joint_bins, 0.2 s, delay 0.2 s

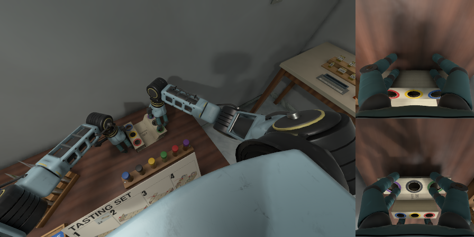R joints 31 21 -37 77 40 -89 -155, 503 -164 830, 0 13 -99, -100 -3 0, 60, tips 19 -38 131, 19 38 131, -19 39 131, -19 -40 131. L joints 53 11 -79 59 -119 69 51, 499 25 797, 1 -12 -99, 100 4 0, 68, tips 19 42 131, 19 -43 131, -19 -42 130, -19 42 131. Torso joints 786. Base. Camera 111 -38 1473, 46 -29 -84, -54 -84 0

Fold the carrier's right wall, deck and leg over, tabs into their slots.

128 128 128 128 128 128 128 136 128 128 128 128 128 128 128 128 128 128 129 127 128 128 128 128 128 128 128 154 128 128 128 128 128 128 128 128 128 128 128 128 128 128 128 128
